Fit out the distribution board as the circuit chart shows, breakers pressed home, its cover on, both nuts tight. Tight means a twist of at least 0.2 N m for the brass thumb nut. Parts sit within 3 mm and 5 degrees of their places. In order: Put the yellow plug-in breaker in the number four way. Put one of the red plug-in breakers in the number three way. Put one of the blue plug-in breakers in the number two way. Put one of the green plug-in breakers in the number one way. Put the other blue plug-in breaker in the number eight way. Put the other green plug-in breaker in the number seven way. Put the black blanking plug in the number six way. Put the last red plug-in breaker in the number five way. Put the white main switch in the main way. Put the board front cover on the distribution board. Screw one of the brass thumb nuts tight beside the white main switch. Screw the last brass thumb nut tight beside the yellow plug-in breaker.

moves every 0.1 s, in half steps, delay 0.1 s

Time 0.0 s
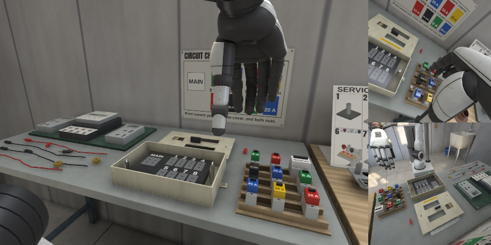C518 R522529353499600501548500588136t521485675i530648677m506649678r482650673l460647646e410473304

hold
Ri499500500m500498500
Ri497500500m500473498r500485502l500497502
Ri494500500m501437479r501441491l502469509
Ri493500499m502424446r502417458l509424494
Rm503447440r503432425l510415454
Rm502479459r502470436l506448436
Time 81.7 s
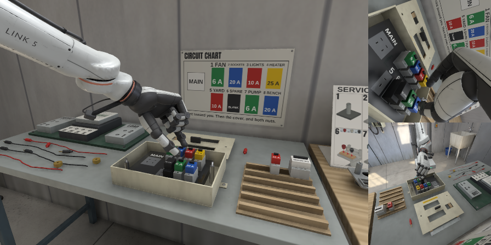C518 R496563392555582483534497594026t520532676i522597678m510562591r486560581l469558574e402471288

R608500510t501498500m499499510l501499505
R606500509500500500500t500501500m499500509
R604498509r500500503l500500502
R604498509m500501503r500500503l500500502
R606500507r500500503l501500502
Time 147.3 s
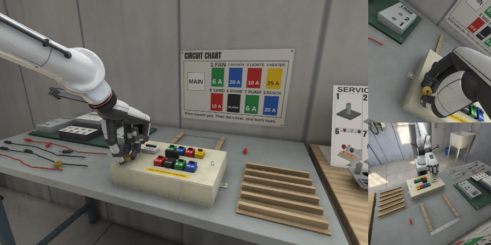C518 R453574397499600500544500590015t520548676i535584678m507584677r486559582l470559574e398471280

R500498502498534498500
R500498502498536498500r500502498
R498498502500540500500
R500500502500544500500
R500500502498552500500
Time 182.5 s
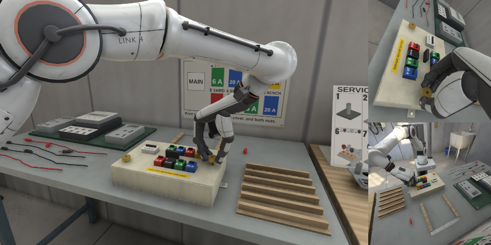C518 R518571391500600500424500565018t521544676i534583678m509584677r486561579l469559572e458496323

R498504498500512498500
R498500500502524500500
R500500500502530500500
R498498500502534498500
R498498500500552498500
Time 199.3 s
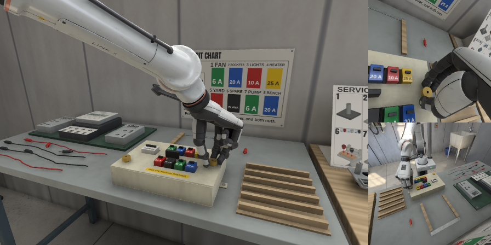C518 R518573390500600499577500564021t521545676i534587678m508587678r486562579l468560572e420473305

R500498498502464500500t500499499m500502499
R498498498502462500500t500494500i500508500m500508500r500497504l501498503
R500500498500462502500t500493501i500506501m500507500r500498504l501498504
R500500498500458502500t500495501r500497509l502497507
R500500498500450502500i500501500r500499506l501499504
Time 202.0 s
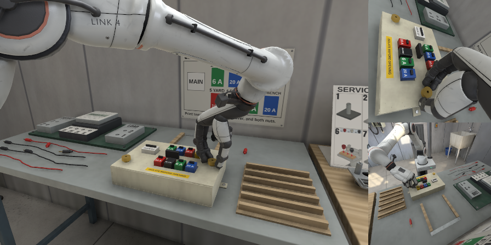C518 R519573390500600500444500583027t522542676i534591678m509591678r486557594l470555584e452489318

R498500498500504500500t500504500i500496500m500496500
R498498498500504500500t500504500i500496500m499500500
R498498498500506500500t500499500i500496500m500501500
R498500498500508500500t500507498i499497499m500496499
R498500498502512498500t502523492i498490496m500488495r500501496l500501497
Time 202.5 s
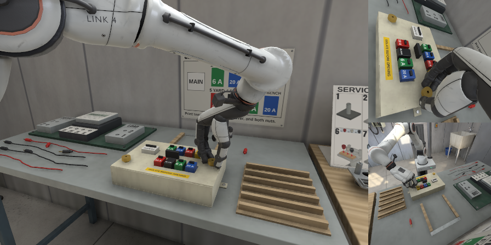C518 R518573390499600500448500585022t521544677i534586678m509589678r486557594l470555584e452488317

R498498498502536498500t504537485i497483493m499482492r500500496l501501496
R498498500500560498500t505541483i497481493m499481491r500500496
R498496500500570498500t504532488i497485495m499484494r500500496l501501496
R498496500502574498500t505535486i497484494m499483493r500500496
R498496500502572496500t506540483i496482493m498481491r500501496l500501497
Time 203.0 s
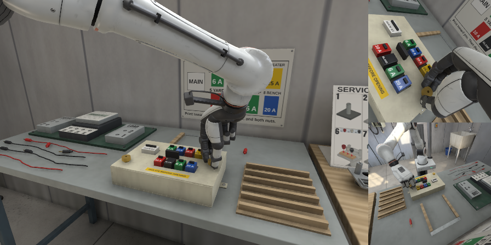C518 R518574390499600499492501600017t521547676i534585677m509587677r486557588l470557579e441481312

R498496500502568496500t506542481i496481492m498480490r500501496l500501497
R498496500501562496500t507542482r500501496l500501497
R498496500501556496500t507541482r499501496l500501497
R500496500500550498500r499501497l500501497
R500496498500544498500
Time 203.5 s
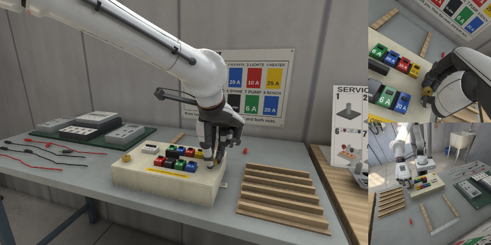C518 R518574390499600500550500586016t519548676i534584677m508587677r486558582l469559574e426474306

R500496498500540498500t510541482r500502498
R500496498500538498500
R500496498500538498500
R500496500500536498500
R502494500498522500500
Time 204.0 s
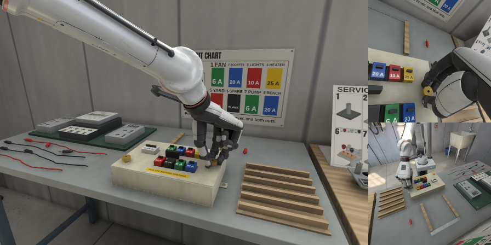C518 R517574390500600501578500563015t516549675i535584677m507587677r486560580l469559572e420473304

R502494498498510500500t514540482m500479490r499501499
hold
hold
R502494498500496500500t510533487i496484494m500484493
R502494498500488500500t504513496i498494498m500494497
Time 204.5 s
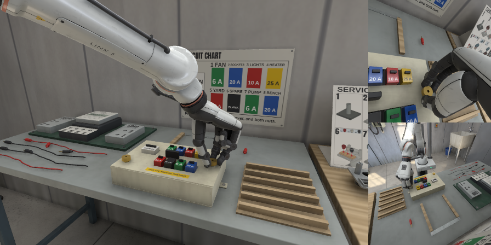C518 R518574390500600500582500558015t518549675i535584677m507586677r485561579l469559572e420473305

R502494498500480500500t499500500i500501500m500501500
R502494498500472500500t499499500
R502494498500466500500t499499500i500501500m500502500
R500496498502464502500t499499499i500501500m500502500
R500498500502464502500t500495499i500504499m500505500r500499501l500499501
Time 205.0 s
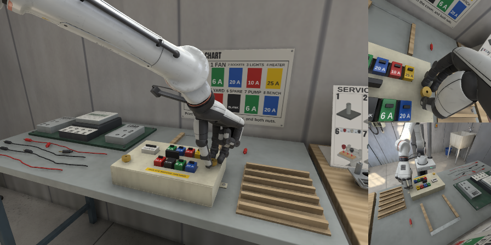C518 R518573390501600499565500576021t518545676i535587678m507588677r485561579l469559572e421473304

R500500500502460502500t501492500i499508500m501506500r500498506l501497504
R498502500500454502500t503492501r500498505l501497508
R498500500500448502500t502497501i499504501m501503501r500498509l501499506
R498498500502444502500t502500501l501500503
R500498500502440502500m501501500r500499506l501500502
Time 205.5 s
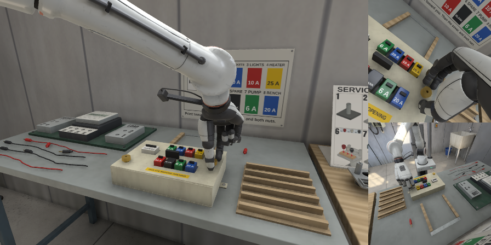C518 R518573390501600499528501596037t520537676i534595678m508595678r486557588l469556580e429475307

R500500500500434502500l500500502
R500500500499434504500r500500503l500500502
R498500500501458504500l501500502
R498498500501484504500l501500502
hold
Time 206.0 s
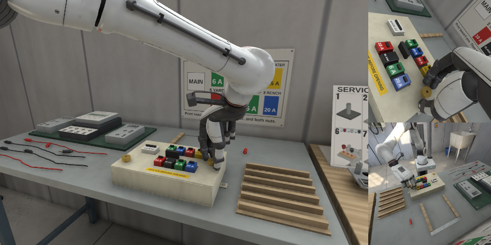C518 R519573391501600500478500598036t521538677i534595678m509595678r486557593l469556583e442481312

Rl500499502
R498500498t500503500i500497500m500498500
Rt500505500i500495500m500496500
R498500498t500505500i500495500m500496500l501500500
R498500500500502500500t500505500i500495500m500496500
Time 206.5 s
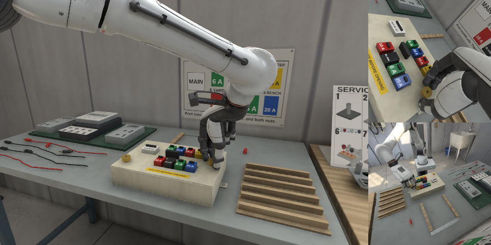C518 R519573390500600500478500598029t521541677i534592678m509593678r486557594l469555585e443482312

Rt500504500i500495500m500496500
R496498499500504500500t500505500i500495500m500496500
R496498498500504500500t500500499i500495500m500496500
R498500498500504500500i499500500m500499501
R498500498500506500500t502517495i498492497m500493497r500500498l500500498
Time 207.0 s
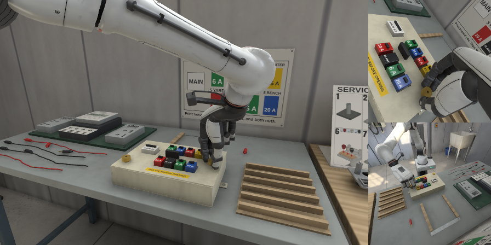C518 R518573391500600500481500598022t521544677i534586679m509588678r486557594l470555585e442482312

R498500498500508500500t504534488i497485494m499486493r500500496l501500496
R498498498500512500500t506545481i497478491m499480489r500500496
R498498500500528498500m499480490r500500496l501501496
R498498500500548498500r500500496l501501496
R498496500502558498500i495481493r500501496
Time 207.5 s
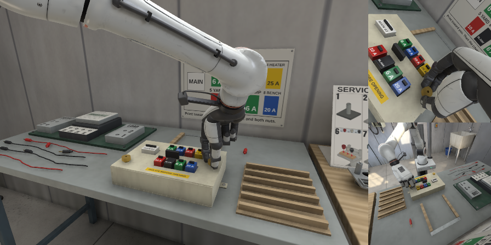C518 R518574390499600499499501600016t519548676i535584677m509586677r486557588l470556580e439480310

R498496502502562498500t509542482r500501496l500501497
R500496500500560498500t511542482r500501496l500501497
R500496500500554498500
R500496498501548496500t514540484i496484494r500501497l500501497
R500496498499546496500t515540483i496483493
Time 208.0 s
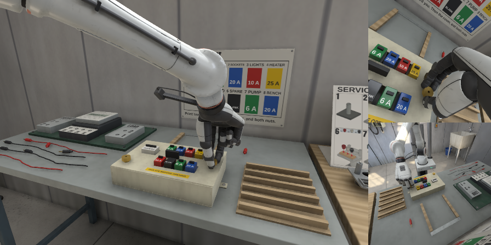C518 R517574390498600500551501586015t514549675i534582677m509588677r486558583l470557575e426474306

R502496498498542498500t516541482i495482492m498477489r499502498l500501498
R502496498500538500500t517541482l500501499
R502496496500536500500r499502499
R502496496498534498500
R502496496498522498500t519541482i496481492r500502499
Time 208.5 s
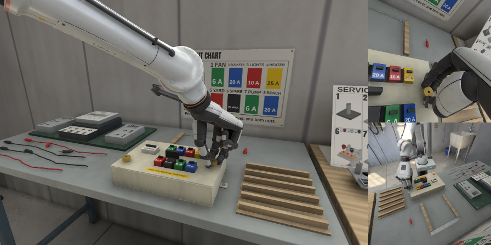C518 R517574391499600501578501562015t514549675i534583677m508588677r486560580l469559572e420473304

hold
Rt520542482i496480492
R500496498
Rt516532488i496484494m500485493
R502496498500498500500t505511497i498495498m500495498
R502494498500490500500t500499500i499500500m500501500
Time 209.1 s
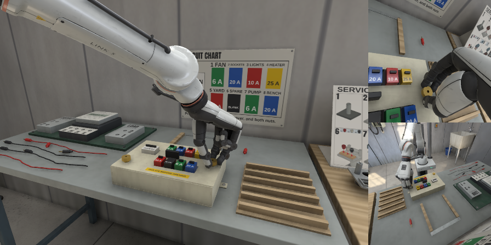C518 R518574390500600500581500558015t514549675i535583677m508586677r486561580l469559572e420473304

R500496498500480500500t500499500i499501500
R500496498500472500500t500499500i500502500m500502500
R500498498500468500500t500499500i500502500m500502500
R500498498500464502500t501494500i500505500m500506500r500499502l500499502
R500498498500462502500t505491500i499508500m500508500r500500505
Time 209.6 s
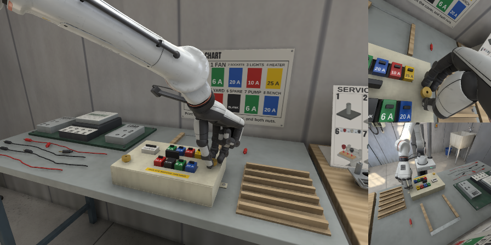C518 R518573390500600500566500575022t514545676i535587678m508589677r486561580l469559572e421473304

R498500500500462502500t506493500m501505500r500499506l501497507
R498502500500456502500r500499504l501499504
R498500500502448502500t502500501m501499501r500496506l502497505
R500500498502444502500t501500501m500500501r500498506l501498504
R500500498502440502500r500499506l501498504
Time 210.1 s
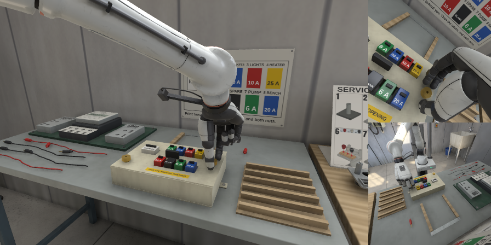C518 R518573390500600499528501596037t520537676i534595678m509595678r486558588l470555580e429475307

R500500500500434502500t501500500r500500503
R498500500500432502500r500500502l500501502
R498500498499456504500
Rr500500501
R498498500502498502500l501500501
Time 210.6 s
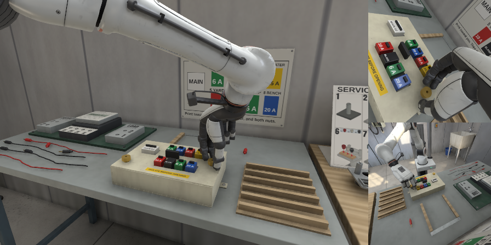C518 R519573391500600500478501598036t521537677i534595678m509595678r486557593l469555584e442482312

hold
hold
R498500498t500503500i500498500m500497500
R499500496t500505500i500496500m500495500
R497500496498502500500t500505500i500496500m500495500
Rt500505500i500496500m500495500
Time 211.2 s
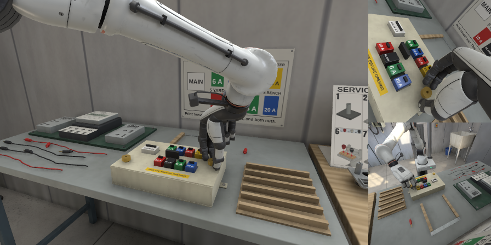C518 R519573391500600500478500598032t521540677i534593678m509593678r486557594l470555585e443482312

R498498500500504500500t500504500i500496500m500495500
Rt500504500i500496500m500495500
R498498500500504500500t500505500i500496500m500500499
R498500498500506500500t500499500i500495500m500501499
R498500498500508500500t501508498i499497499m500494498
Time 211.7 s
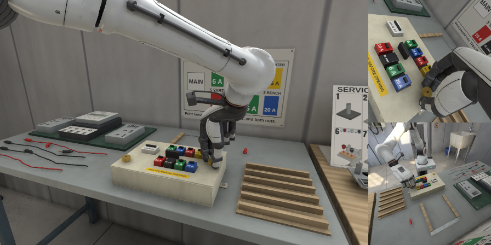C518 R518573390500600500482500598022t521545677i534587678m509588679r486557594l470555585e442482312

R498500498500512500500t503524492i498490496m499486495r500500496l500501497
R498500498500528498500t505538485i497484494m499480492l501500496
R498498500502548498500t505538485i497483494r500500496l501501496
R498498500502558498500t505536486r500500496l501501496
R498498500500562498500t507530489i497488495m499484493r500500496
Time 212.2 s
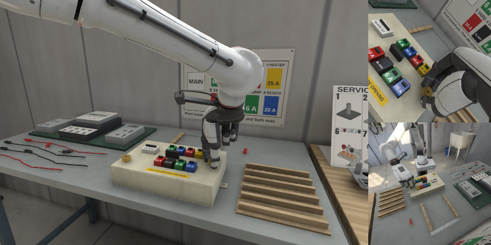C518 R518574390499600500505500600016t519548676i534584677m509586678r486557590l470555581e436478309

R498496500500560498500r500501496l500501497
R500496498500552498500t512532488i497488496m499482492r500501496l500501497
R498496498500550498500t515536485i497486495m500480491r499501496l500501497
R498496500500546498500t516539483i496482493m500479490r499501496l500501497
R498496500500542498500t518541482i495481492m499478489l500501497
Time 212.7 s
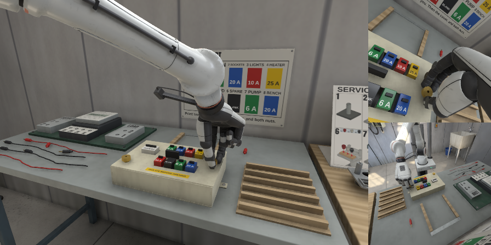C518 R518574390499600500555501584014t513549675i535584677m508586678r486558583l470558575e424474305

R498496498498538498500r500502498l500501498
R496496499498536500500t521540482r500502498l500501499
R494496501498534500500t521540482i495479491m499482491
R496496501498524500500
Rt523539482i495477491m500483492r500501499
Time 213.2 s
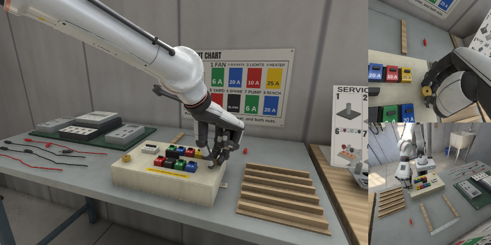C518 R518574390499600500578500562011t511551674i535585677m508582676r486560580l469559572e420473304

Rt525540482
R496494501
Rt519530489i495483494m500487495
R496494501500496500500t507510497i498494498m500495498
R496488501500492500500t500499500i500501500m499500500
R496466501t500499500i500501500m500501500
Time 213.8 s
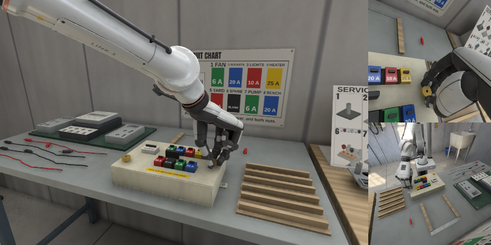C518 R518574390500600500581500559012t511551674i536585677m508583677r486561579l469559572e420473304

R496440499500498500500t500499500i500501500m500501499
R491422493t501497500i500502500m500502499r500499501l500500501
R482424482498498502500t505490501i499509500m500509500r500499502l500499502
R464432465498496502500t508484502i498514500m501515501r500497509l501497507
R448440451500494502500t507482502i498518501m501519502r500498506l501498504
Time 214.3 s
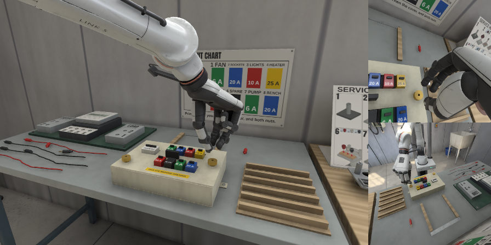C518 R516559389500600500579500561021t512546674i536590677m507587676r486560581l468559573e415472300

R437450442500492502500t505485501m501514501l501498507
R435458439498490502500i499506500r500500503l501499506
R442466446498492502500t502496500l501499506
R457474458498494502500r500500503
R476486479r500500503
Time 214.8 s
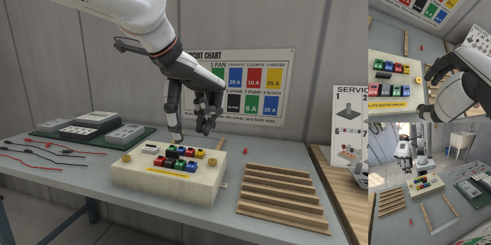C518 R501546374501600501575499567060t520526676i534607678m509607678r486558589l470555583e397471286

R493496493r500500503
hold
Rr500499502
R500500500500500502500
hold
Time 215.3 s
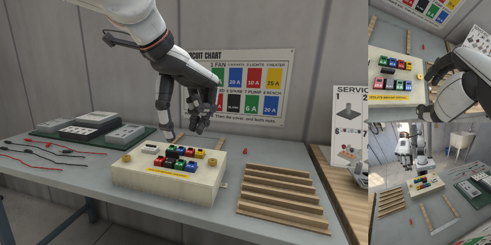C518 R498544372500600500574500568060t521525676i533607678m509607678r486558593l470555585e394471284

hold
hold
hold
hold
hold
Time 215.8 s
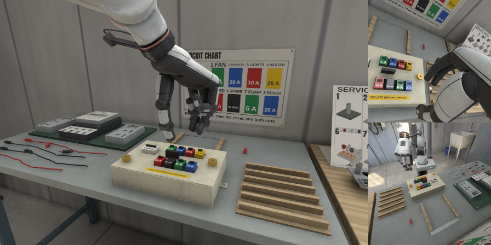C518 R498544372500600500574501568060t521525676i533607678m509607678r486557594l470555585e394471284

hold
hold
hold
hold
hold
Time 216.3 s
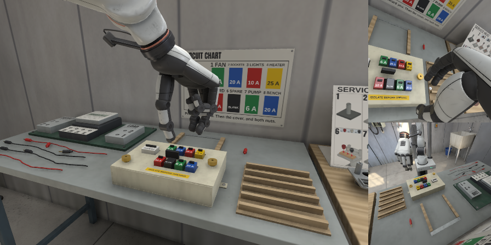C518 R498544372500600500574501568060t521525676i533607678m509607678r486557594l470555585e394471284

done
